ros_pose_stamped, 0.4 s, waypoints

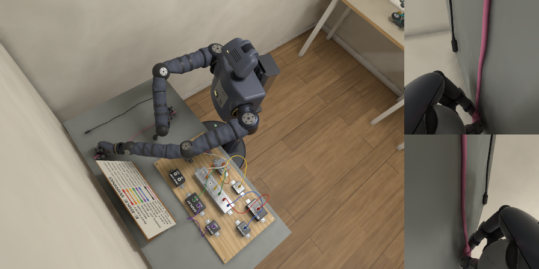R 353 -94 11, -78 -27 -56, 31 -95 4, 0, tips 14 37 124, 16 58 125, 7 44 66, -9 40 59, -20 38 54. L 832 50 11, 80 23 -55, -29 96 -2, 0, tips 14 -36 124, 16 -57 126, 7 -45 63, -10 -42 56, -22 -41 51. Base. Camera 643 693 1448, -26 -37 -89, -93 35 12
right_pose: {position: {x: 0.3534, y: -0.0941, z: 0.0110}, orientation: {x: 0.873, y: 0.128, z: -0.462, w: 0.089}}
right_gripper: {position: 0.0000}
right_thumb: {thumb_x: 0.0140, thumb_y: 0.0369, thumb_z: 0.1238}
right_index: {index_x: 0.0161, index_y: 0.0581, index_z: 0.1253}
right_middle: {middle_x: 0.0065, middle_y: 0.0439, middle_z: 0.0665}
right_ring: {ring_x: -0.0095, ring_y: 0.0401, ring_z: 0.0590}
right_little: {little_x: -0.0203, little_y: 0.0381, little_z: 0.0541}
left_pose: {position: {x: 0.8322, y: 0.0501, z: 0.0110}, orientation: {x: -0.134, y: 0.871, z: 0.058, w: 0.469}}
left_gripper: {position: 0.0002}
left_thumb: {thumb_x: 0.0143, thumb_y: -0.0360, thumb_z: 0.1237}
left_index: {index_x: 0.0158, index_y: -0.0573, index_z: 0.1255}
left_middle: {middle_x: 0.0067, middle_y: -0.0452, middle_z: 0.0626}
left_ring: {ring_x: -0.0101, ring_y: -0.0422, ring_z: 0.0559}
left_little: {little_x: -0.0218, little_y: -0.0412, little_z: 0.0510}
base: {forward: 0.0000, left: 0.0000, turn_left: 0.000}

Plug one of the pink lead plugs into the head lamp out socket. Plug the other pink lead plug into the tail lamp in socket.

right_pose: {position: {x: 0.3548, y: -0.0935, z: 0.0142}, orientation: {x: 0.874, y: 0.129, z: -0.461, w: 0.087}}
right_thumb: {thumb_x: 0.0182, thumb_y: 0.0630, thumb_z: 0.1125}
right_index: {index_x: 0.0207, index_y: 0.0316, index_z: 0.1125}
right_middle: {middle_x: 0.0064, middle_y: 0.0439, middle_z: 0.0667}
right_ring: {ring_x: -0.0097, ring_y: 0.0403, ring_z: 0.0594}
right_little: {little_x: -0.0203, little_y: 0.0388, little_z: 0.0540}
left_pose: {position: {x: 0.8309, y: 0.0504, z: 0.0142}, orientation: {x: -0.136, y: 0.873, z: 0.060, w: 0.465}}
left_gripper: {position: 0.0000}
left_thumb: {thumb_x: 0.0185, thumb_y: -0.0615, thumb_z: 0.1120}
left_index: {index_x: 0.0214, index_y: -0.0290, index_z: 0.1116}
left_middle: {middle_x: 0.0066, middle_y: -0.0444, middle_z: 0.0629}
left_ring: {ring_x: -0.0105, ring_y: -0.0428, ring_z: 0.0558}
left_little: {little_x: -0.0194, little_y: -0.0378, little_z: 0.0542}
